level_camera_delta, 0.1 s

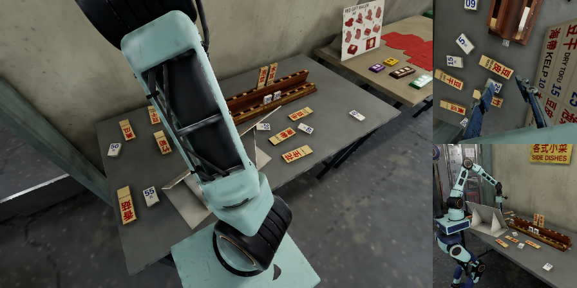R -91 531 530, -9 99 8, 88 12 -45, 59. Base. Camera 1460, 0 80 60, 100 0 0

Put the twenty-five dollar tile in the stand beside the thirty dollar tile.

R469517496510459492500
